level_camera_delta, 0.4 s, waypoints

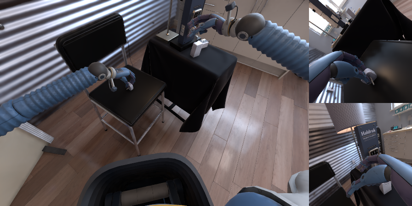R 178 284 626, -85 48 20, 17 -10 98, 71, tips 15 -2 142, 24 84 142, 6 85 142, -9 32 70. L -148 597 571, 13 97 21, -73 24 -64, 22, tips 14 -25 145, 24 -63 143, 6 -61 143, -10 -36 58. Camera 1249, 2 81 58, 100 -3 0

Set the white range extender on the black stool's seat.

R500499500500500500501t500500500i500500500m500500500r500500500 L500497500500500500512t500509500i500493499m500493499r500501503
